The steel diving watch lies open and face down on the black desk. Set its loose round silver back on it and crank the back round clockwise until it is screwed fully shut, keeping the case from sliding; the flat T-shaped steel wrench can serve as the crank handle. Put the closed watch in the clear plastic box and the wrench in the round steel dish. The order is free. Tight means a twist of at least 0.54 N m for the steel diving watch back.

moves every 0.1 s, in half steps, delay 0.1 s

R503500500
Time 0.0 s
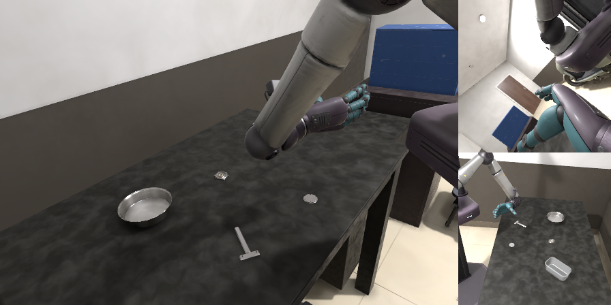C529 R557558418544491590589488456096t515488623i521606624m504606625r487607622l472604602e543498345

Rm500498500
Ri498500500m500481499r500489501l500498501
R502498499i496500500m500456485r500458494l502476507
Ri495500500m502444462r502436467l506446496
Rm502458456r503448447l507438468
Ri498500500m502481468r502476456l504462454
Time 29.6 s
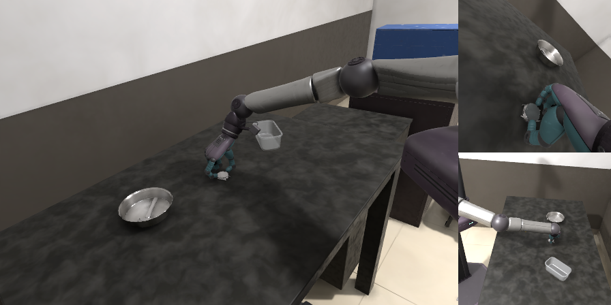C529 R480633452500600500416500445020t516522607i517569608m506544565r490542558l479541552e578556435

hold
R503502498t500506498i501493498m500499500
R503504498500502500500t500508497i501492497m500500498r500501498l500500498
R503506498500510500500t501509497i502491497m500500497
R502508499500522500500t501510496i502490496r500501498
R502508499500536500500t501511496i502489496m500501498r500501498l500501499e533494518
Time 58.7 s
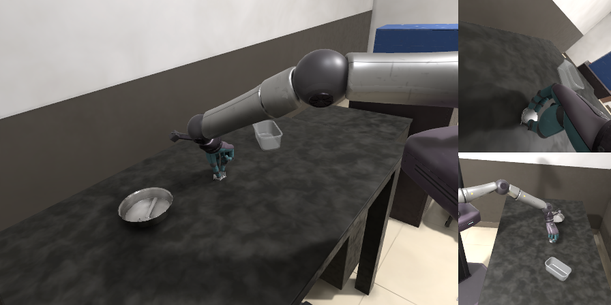C529 R478629453501600500522500598019t512529624i524563625m506563624r490540565l479539558e537534377

R506476498i500501500
R503470498t501499500i500502500m500501501r500500502l500500501
R503474498
R502482499i500501500m500501500r500500501
R502490499
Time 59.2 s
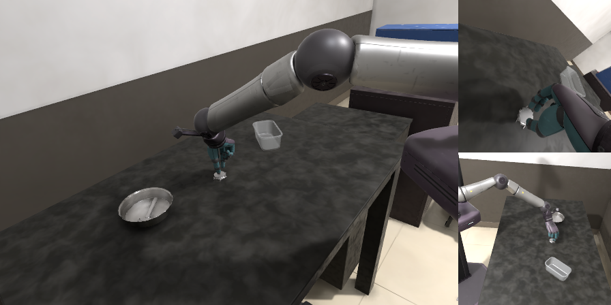C529 R479624453501600499513501599021t515529625i524565625m506565626r490540566l479539559e537528375

hold
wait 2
Ri500501500
Rt499493501i499509502m499494496
Rt500479502i498523502m499482481
Rt500470501i493534500m499481465
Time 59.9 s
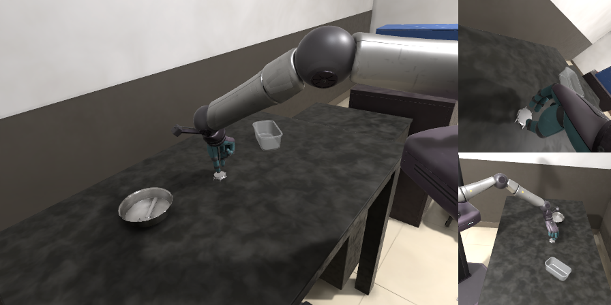C529 R479623453501600499514501599030t514521626i523575627m506557619r490540566l479539559e537528375

Rt501470498i495528497m500488460
Rt501478496i495517496m501496471
Rt500487497i498507498m501499488
Ri498506498m501499493
Ri498505498
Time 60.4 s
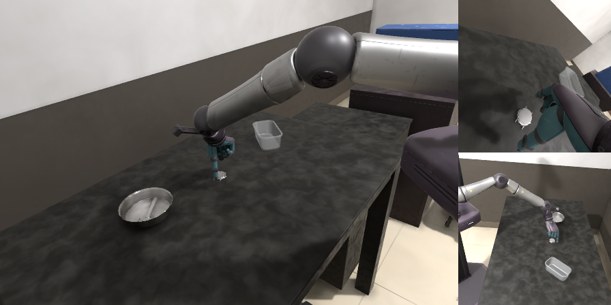C529 R479623453501600499514501599072t515488623i516605624m506544576r490540566l479539559e537528375

hold
R503500498502494499500t500509501i499491501
R502504496502482499500t500516501i500488501
R502510496502466499500t500515499i500489500
R503512498502454499500t500512494
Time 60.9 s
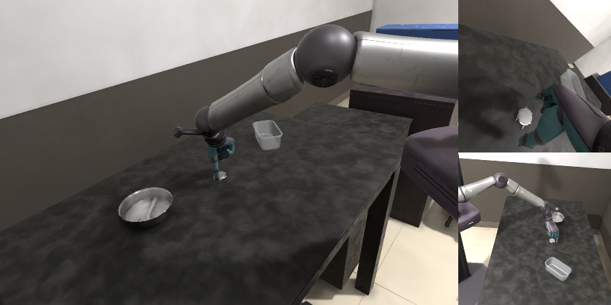C529 R479624452501600500504500600051t515502624i515592626m507544574r490540566l479539559e538526375

R503514498500444497500t501511487i500492489
R502514499502440496500t501510486i501489484
R502514499502442496500t500507498i500494497m500500499r500500499
R500514497500448497500t499499500i499501498m499500500r499500500
R500510497502460499500t498501496i500498494
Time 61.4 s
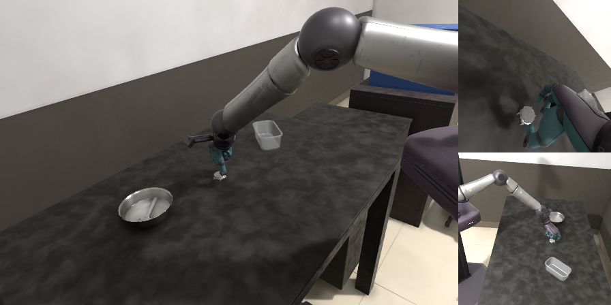C529 R479628452504600502463500593033t515515615i515582618m506544574r490540566l479539559e540520379

R502506499500476500500t500500494i500498492m500500501
Ri501498494
Rt501500498r501500500
hold
hold
R503514498500498500500
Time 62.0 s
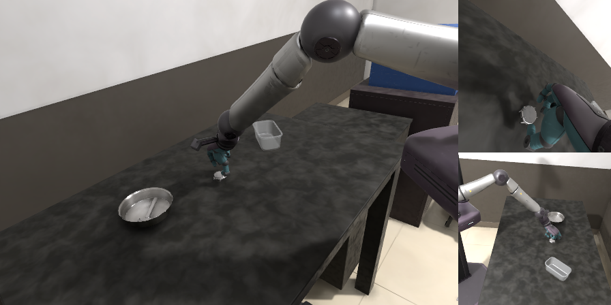C529 R479629453504600502453500588031t516515607i516579608m506544575r490540566l479539559e541519382

R503528498
R503538498
R502532499500498500500
R502520499
R502508499
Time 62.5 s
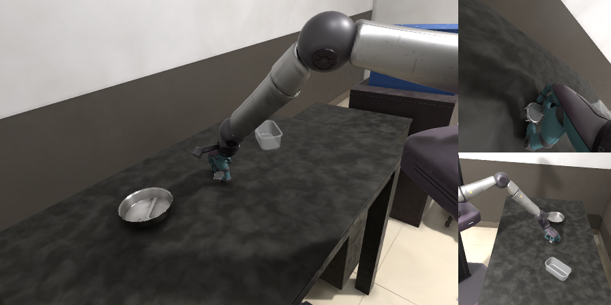C529 R479635452504600502452500587031t516515607i516579608m506544575r490540566l479539559e540524383

hold
hold
Rt501505499i501495500
hold
hold
Rt500504500i500495500
